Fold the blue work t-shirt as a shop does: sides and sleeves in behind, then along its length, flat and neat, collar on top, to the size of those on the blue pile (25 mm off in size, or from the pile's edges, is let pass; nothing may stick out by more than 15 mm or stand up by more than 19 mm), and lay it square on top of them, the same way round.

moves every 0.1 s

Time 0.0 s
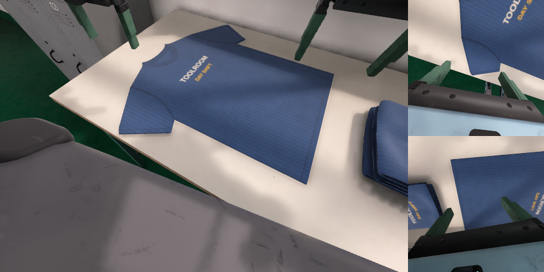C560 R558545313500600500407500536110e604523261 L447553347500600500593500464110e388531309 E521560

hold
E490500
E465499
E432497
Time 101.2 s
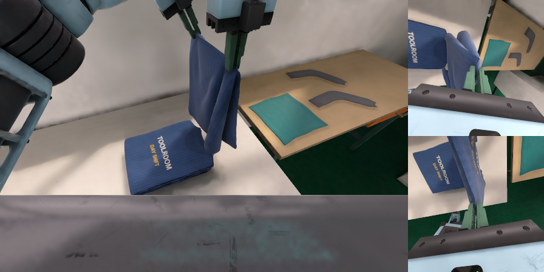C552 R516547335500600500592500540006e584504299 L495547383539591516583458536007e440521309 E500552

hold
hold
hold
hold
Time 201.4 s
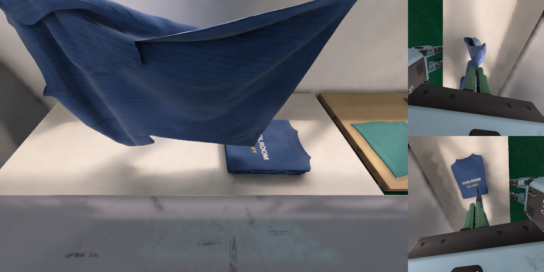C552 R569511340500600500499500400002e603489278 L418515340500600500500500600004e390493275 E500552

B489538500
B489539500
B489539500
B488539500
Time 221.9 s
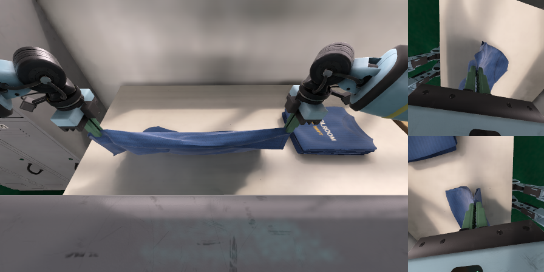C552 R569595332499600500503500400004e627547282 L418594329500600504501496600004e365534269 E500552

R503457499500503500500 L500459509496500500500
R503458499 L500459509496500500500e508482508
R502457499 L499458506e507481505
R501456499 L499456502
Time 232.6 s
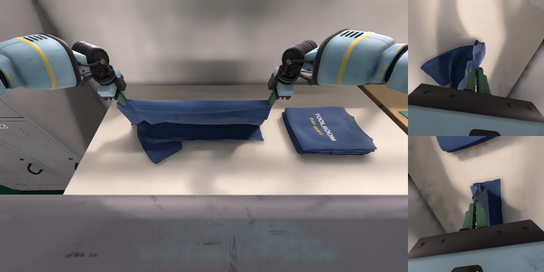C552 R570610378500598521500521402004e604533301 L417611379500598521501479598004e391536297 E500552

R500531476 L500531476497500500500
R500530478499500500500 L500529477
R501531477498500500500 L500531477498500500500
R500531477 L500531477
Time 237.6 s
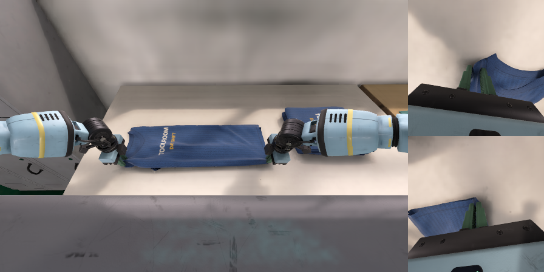C552 R570651334500599511500511401004e620552289 L413654334500600503500497600020e375553282 E500552

hold
hold
L500500500500500500490
hold
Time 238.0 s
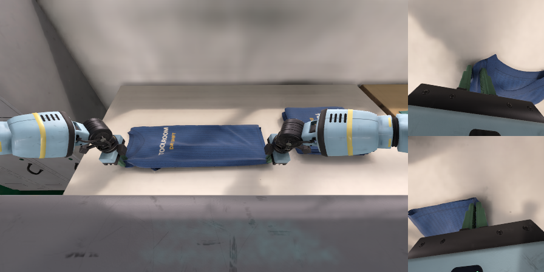C552 R570652334500599511500511401004e620552289 L413655334500600503500497600020e375553283 E500552

hold
hold
L500500500500500500495
L500500500500500500495
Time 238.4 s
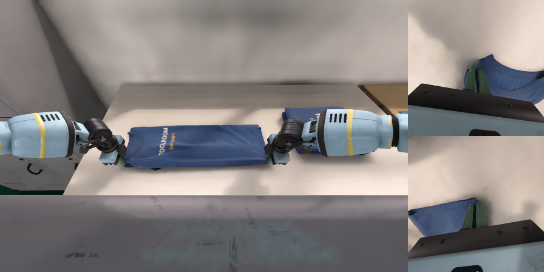C552 R570652334500599511500511401004e620552289 L413655334500600503500497600005e375553283 E500552

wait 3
L500500500500500500490
hold
hold
R500492505 L499489506501500500500
R500484510499501500500 L498479512503500500500
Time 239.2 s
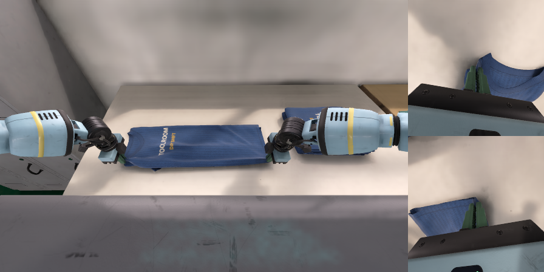C552 R570649335500599511500511401004e620552289 L413651336500600505500495600004e375552282 E500552

R500481513498501500500 L498475515504500500500
R500482514 L498476514503500500500
R500478519500500500500 L499474519503500500500
R500474523502500500500 L500472524503500500500
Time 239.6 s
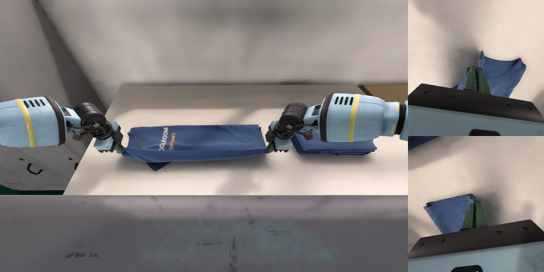C552 R570640343500600510499510400004e619548290 L412640343500599510500490599004e373548281 E500552

R500472525503500500500e495486505 L500472526502500500500
R500472526503500500500 L501471526502500500500
R500472526503500500500 L500471526503500500500e507487508
R500473526503500500500 L500471526503500500500
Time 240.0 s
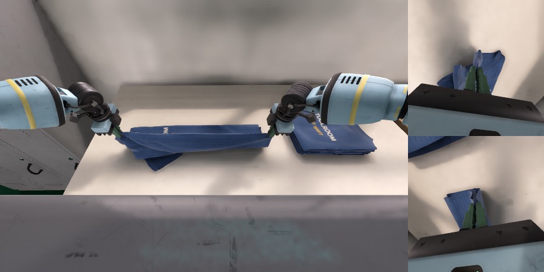C552 R570628354500599514499514401004e617543292 L412628355500599514500486599004e376543285 E500552

R501472526503500500500 L500471526503500500500
R501472526503500499500 L500472526503500500500
R500474525503500499500 L500473525503500500500
R500475524503500500500 L500474524503500500500
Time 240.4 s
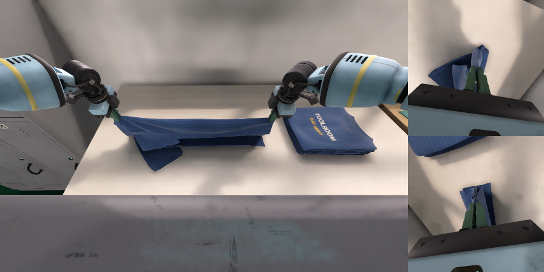C552 R570618364501598518500518402004e613539295 L412617364500598517500483598004e380540288 E500552

R500475524503500500500 L500475524503500500500
R500475524503500500500 L500475524503500500500
R501475524503500500500 L500474524503500500500
R500474524504500500500 L500474524504500500500
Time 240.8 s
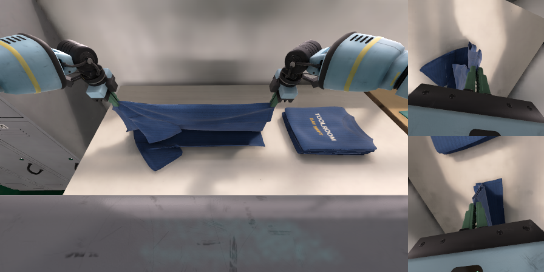C552 R570606375500597522500522403004e609536298 L413605376501598522500478598004e384537292 E500552

R500475524 L500474524
R500475524503500500500 L499475524503500501500
R501475524504500500500 L500475524503500500500
R501475523 L500475524504500500500
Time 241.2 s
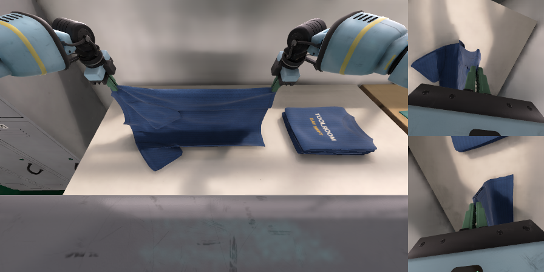C552 R570595386500596526500526404004e603533301 L412594386500597526500474597004e391534297 E500552

R500475524503501500500 L500474524504500500500
R500477522503501499500 L500476522503500500500
R500486514 L500486514
R500495505501500500500 L500495505
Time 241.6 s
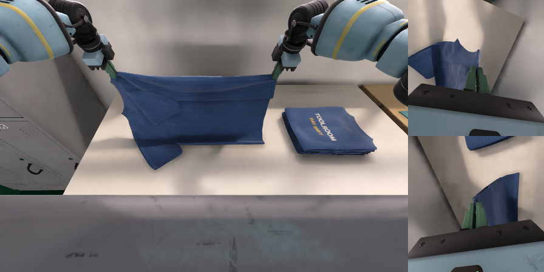C552 R570587393501596529499529404004e595531304 L413586394500596529500471596004e399532301 E500552

hold
hold
hold
hold
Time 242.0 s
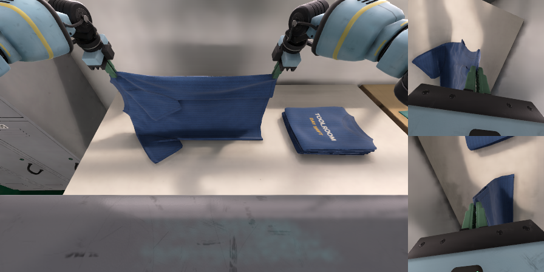C552 R570587393500596529499529404004e596531304 L412586394500596529500471596004e399532301 E500552

hold
R501501500
L500500500
hold
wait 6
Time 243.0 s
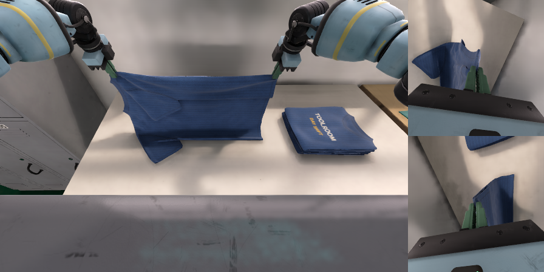C552 R570587393500596529499529404004e596532304 L413586394500596529500471596004e399532301 E500552

R500509492 L500510492
R500519483499499500500e516501493 L500520483499500500500
R499525479e518502492 L499525479
R499523479499500500500 L499523479499500500500e481502488
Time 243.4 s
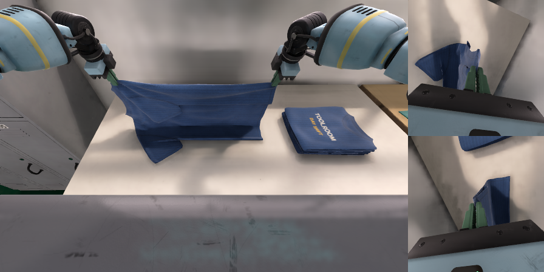C552 R570594388500596528500528404004e601532302 L413593388500596528500472596004e392534298 E500552

R500525478498500500500 L499525478498500500500e483502489
R501524479498500500500 L500523479
R501525478 L500523478499500500500
R500523478 L500522477
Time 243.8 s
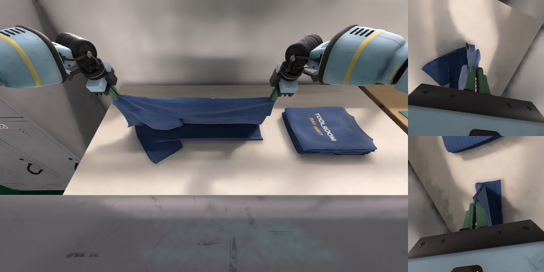C552 R570605378500597526500526403004e608535298 L412603379500596526501474596004e385535293 E500552

R499523477499500500500 L500522477499500500500
R500523477 L500523477
R500524477 L500523477
R500523477 L500522477
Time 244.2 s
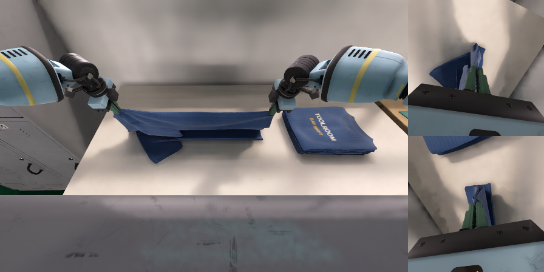C552 R570615368500597525500525403004e613538295 L412613369500597525501475597004e379538288 E500552

R500523477499500500500 L499522477499500500500
R500521479 L499521479
R500514487 L500513487
hold
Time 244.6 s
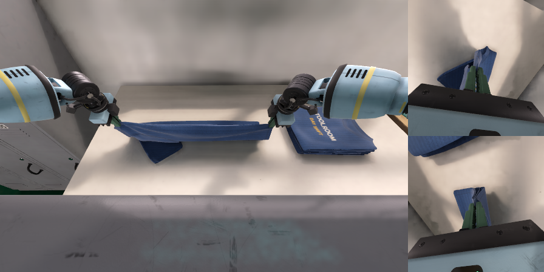C552 R570623360500597525500525403004e617541292 L412621360500597524501476597004e375541284 E500552

L500500500
R500500500 L500500500
hold
hold
